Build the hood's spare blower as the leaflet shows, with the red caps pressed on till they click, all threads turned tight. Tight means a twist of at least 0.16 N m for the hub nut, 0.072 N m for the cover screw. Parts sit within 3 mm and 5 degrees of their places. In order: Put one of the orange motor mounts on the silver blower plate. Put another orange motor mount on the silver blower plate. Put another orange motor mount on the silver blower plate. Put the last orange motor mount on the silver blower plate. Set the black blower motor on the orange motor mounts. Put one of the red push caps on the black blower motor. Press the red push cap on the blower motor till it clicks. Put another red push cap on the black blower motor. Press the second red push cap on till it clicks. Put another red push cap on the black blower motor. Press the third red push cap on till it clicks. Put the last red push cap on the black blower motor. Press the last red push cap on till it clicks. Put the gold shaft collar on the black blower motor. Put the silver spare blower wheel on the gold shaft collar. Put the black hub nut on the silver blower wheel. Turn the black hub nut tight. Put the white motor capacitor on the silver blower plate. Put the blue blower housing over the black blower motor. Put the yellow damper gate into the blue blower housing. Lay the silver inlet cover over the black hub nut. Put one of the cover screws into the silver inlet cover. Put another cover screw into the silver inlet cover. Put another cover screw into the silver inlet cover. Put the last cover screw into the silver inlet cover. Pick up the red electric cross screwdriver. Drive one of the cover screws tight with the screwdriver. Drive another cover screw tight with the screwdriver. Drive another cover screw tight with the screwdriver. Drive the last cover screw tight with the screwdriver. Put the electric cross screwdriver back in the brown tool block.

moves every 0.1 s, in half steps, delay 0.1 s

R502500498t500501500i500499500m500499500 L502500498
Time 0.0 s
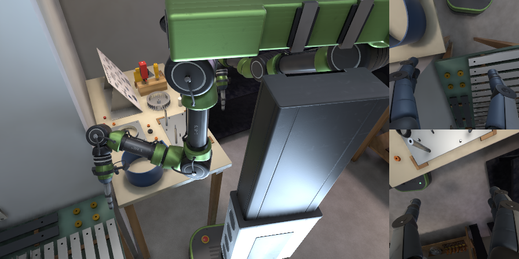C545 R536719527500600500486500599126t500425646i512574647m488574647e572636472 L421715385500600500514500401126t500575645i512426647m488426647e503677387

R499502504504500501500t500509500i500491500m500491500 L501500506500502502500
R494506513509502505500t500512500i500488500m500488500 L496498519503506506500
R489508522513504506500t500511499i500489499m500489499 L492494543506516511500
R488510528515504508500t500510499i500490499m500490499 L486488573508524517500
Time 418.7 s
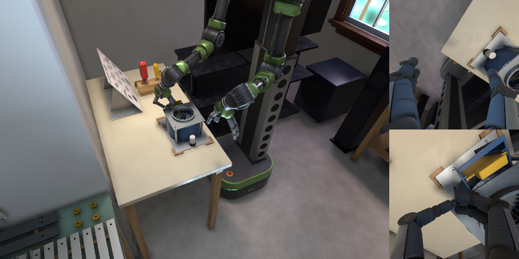C545 R460735526505600499599495489002t500490629i512510631m488508630e527663592 L532707458500600500419499559126t500575646i512426646m488426647e593670518

hold
R504500497
hold
hold
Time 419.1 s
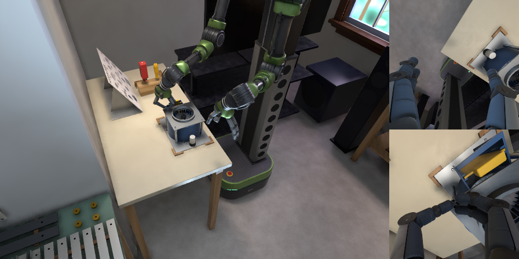C545 R460735525505600499599495489002t500490629i512510631m488508630e527663591 L532707458500600500419499559126t500575646i512426646m488426647e593670518

hold
hold
R502502500
hold
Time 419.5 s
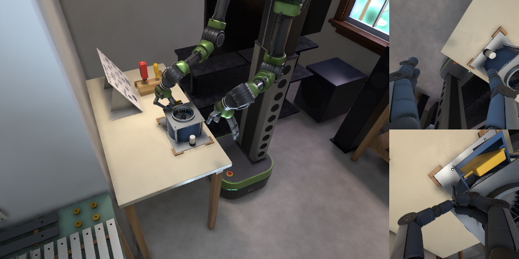C545 R461735525505600499599495489002t500490629i512510631m488508630e527663591 L532707458500600500419499559126t500575646i512426646m488426647e593670518

R504502497500500498500
R504500497
hold
hold
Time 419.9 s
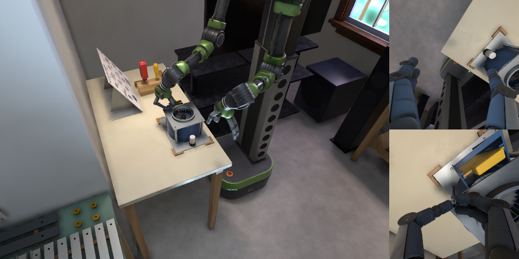C545 R461735525506600499599494489002t500490629i512510631m488508630e527662591 L532707458500600500419499559126t500575646i512426646m488426647e593670518

hold
R501496504
R499490506
R499482506
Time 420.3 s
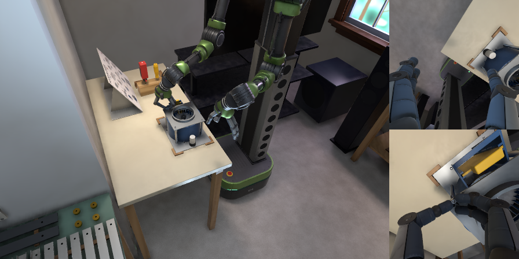C545 R461735524506600499599494489002t500490629i512510631m488508630e527662591 L532707458500600500419499559126t500575646i512426646m488426647e593670518

R499478504500502500500
R500480498501506496500
R499486492505512491500
R498492484508520485500
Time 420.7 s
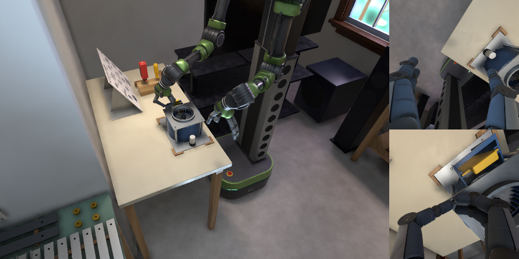C545 R461732525506600499599494488002t500490629i512510631m488508630e527663591 L532707458500600500419499559126t500575646i512426646m488426647e593670518

R497496478510526483500
R497498480510524485500
R498498484508518487500
hold
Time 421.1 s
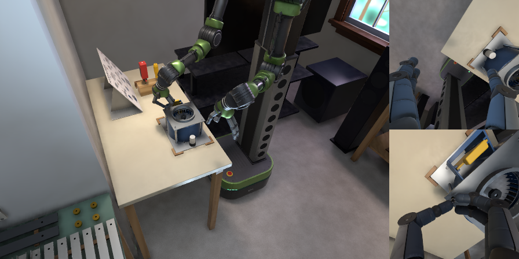C545 R460731522514599503596487476002t500490629i512510631m488508630e521658584 L532707458500600500419499559126t500575646i512426646m488426647e593670518

R500500498501506496500
hold
hold
hold
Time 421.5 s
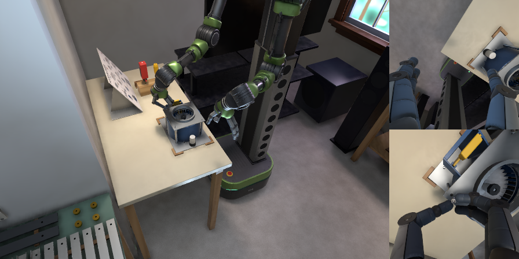C545 R460731521518598504594484472002t500490629i512510631m488508630e519656581 L532707458499600500419499559126t500575646i512426646m488426647e593670518

hold
R502502502501500504500
R503506504503500510500
R505510505506500515500
R505512505507502519500
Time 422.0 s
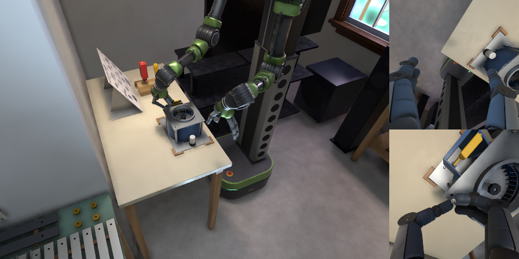C545 R460731521517599504595485471002t500490629i512510631m488508630e519656581 L532707458500600500419499559126t500575646i512426646m488426647e593670518

R503512506507502519500
R503510504504502518500
R503506504504500512500
hold
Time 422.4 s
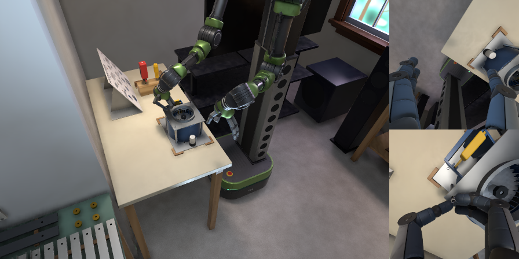C545 R460732521507599508595496470002t500490629i512510631m488508630e522657581 L532707458499600500419499559126t500575646i512426646m488426647e593670518

hold
R500502502
hold
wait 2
R500504502
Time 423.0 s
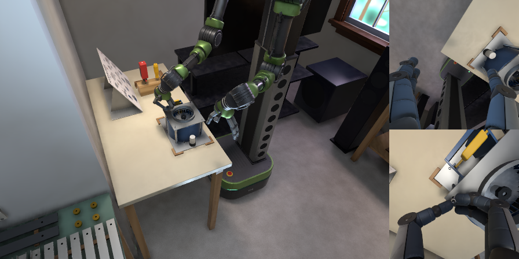C545 R460733521504600509595499470002t500490629i512510631m488508630e522657581 L532707458500600500419499559126t500575646i512426646m488426647e593670518

R500508502
R500510502
R500510500
R500508500
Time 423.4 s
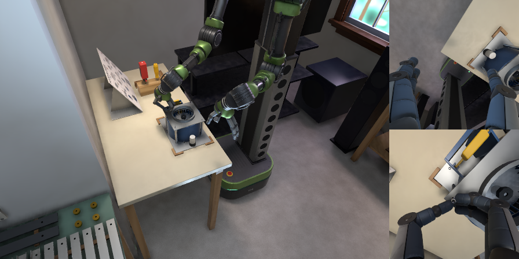C545 R460734521504600509595499470002t500490629i512510631m488508630e522657581 L532707458500600500419499559126t500575646i512426646m488426647e593670518

R500506500
R500506502
R500506502
R500506502
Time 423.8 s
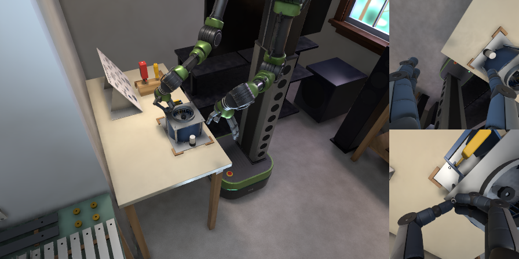C545 R460735521504600509595499470002t500490629i512510631m488508630e522657580 L532707458500600500419499559126t500575646i512426646m488426647e593670518

R500506500
R498506500
hold
R500504500
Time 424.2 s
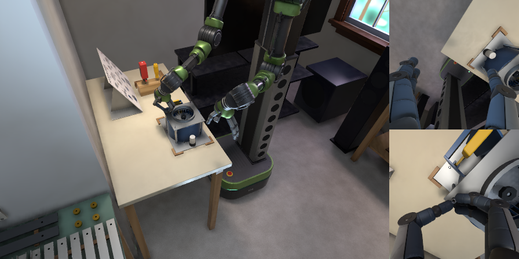C545 R460735521504600509595499470002t500490629i512510631m488508630e522656580 L532707458500600500419499559126t500575646i512426646m488426647e593670518

hold
hold
hold
R500504500
R500506500
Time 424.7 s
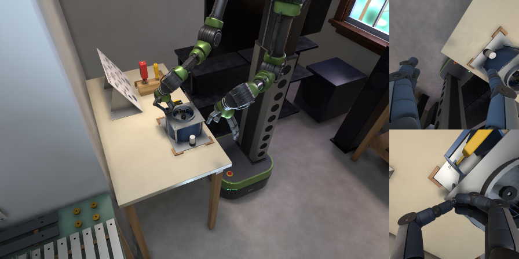C545 R460735521504600508595499470002t500490628i512510631m488508630e521656579 L532707458500600500419499559126t500575646i512426646m488426647e593670518

hold
hold
hold
Rt500500501
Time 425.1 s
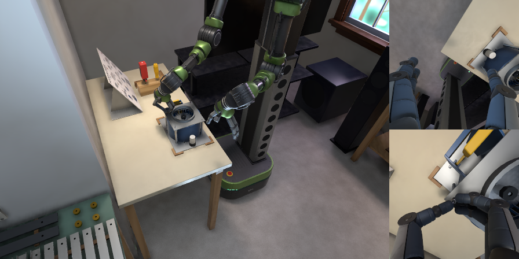C545 R460736521504600509595499470001t500491628i512510631m488508630e521656579 L532707458499600500419499559126t500575646i512426646m488426647e593670518

Ri500499500
Rt500499500i500501500m500501500
Rt500497500i500502500m500503500
Rt500496500i500503500m500504500
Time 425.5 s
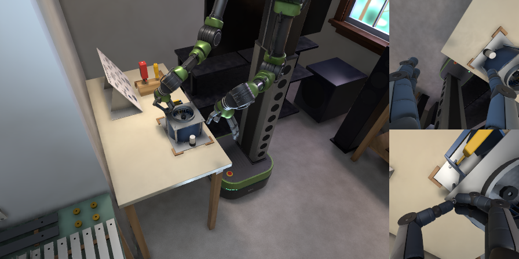C545 R460736521504600508595499470002t500490628i512511631m488508630e521656579 L532707458500600500419499559126t500575646i512426646m488426647e593670518

Rt500495501i500504500m500505501
Rt500495501
Ri500503500m500504501
Rt500497501m500504501
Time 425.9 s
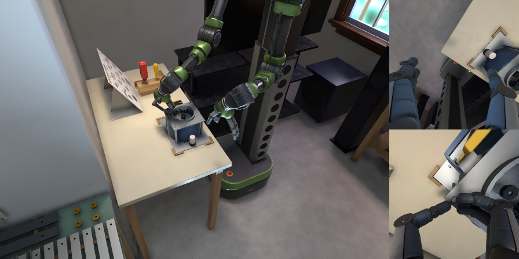C545 R460736520504600508595499470011t500485628i512514631m488512629e521656579 L532707458500600500419499559126t500575646i512426646m488426647e593670518

Ri500502500
Ri500502500m500503501
Ri500502500
hold
Ri500502501
hold
R502502502
R502492502i500502501
R503478504m500501502
R502460502t500501500i500502501m500499501
R503442504t500501500i500501500m500499500
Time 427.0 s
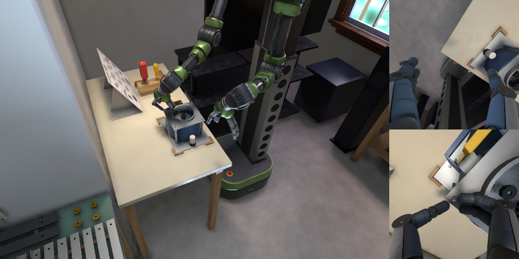C545 R460735520504600508595498470015t500484629i512516631m488515630e521656579 L532707458500600500419499559126t500575646i512426646m488426647e593670518

R503422504i500499499m500500499
R503410510500502500500t500500501
R504422532500504500500t500499501m500501500
R506444560500508500500i500499500
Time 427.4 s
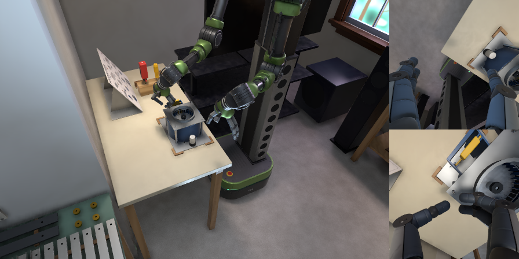C545 R460724520504600508595499470014t500485629i512516631m488515630e523658582 L532707458500600500419499559126t500575646i512426646m488426647e593670518

R507468596500512502500
R511486624498514502500
R513496642498516502500
R514500649498518502500
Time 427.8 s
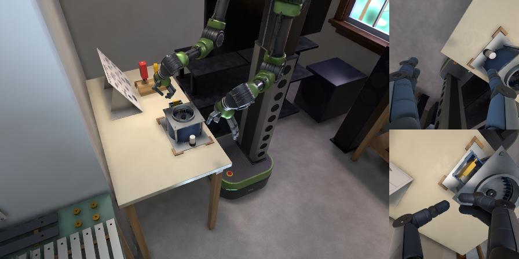C545 R461716532504600508594499465014t500484629i512516631m488515630e527663591 L532707458500600500419499559126t500575646i512426646m488426647e593670518

R514502651500518502500
R512502652500518502500
R512502652500518502500
R512502652498518502500
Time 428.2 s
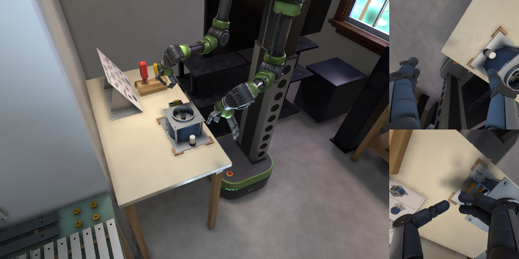C545 R462716555503600506590500456014t500484629i512516631m488515630e536668606 L532707458499600500419499559126t500575646i512426646m488426647e593670518

R512504652498518502500
R510506652498518502500
R504510651500518502500
R498518650500520502500
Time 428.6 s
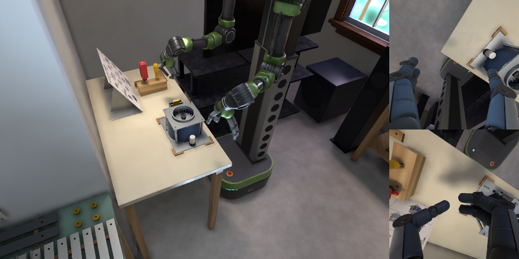C545 R464716579503600504585500448014t500484629i512516631m488515630e547670618 L532707458499600500419499559126t500575646i512426646m488426647e593670518

R487528645501520504500
R479536642501520504500
R466546638499520504500
R457554633498518502500
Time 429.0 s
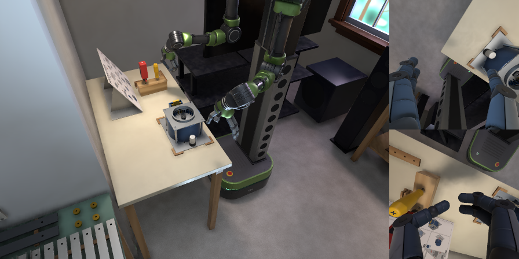C545 R462720602502600503579500439014t500484629i512515631m488515630e555669622 L532707458499600500419499559126t500575646i512426646m488426647e593670518

R451560630498518502500
R446564626500518502500
R442566625501518504500
R442568623501520504500
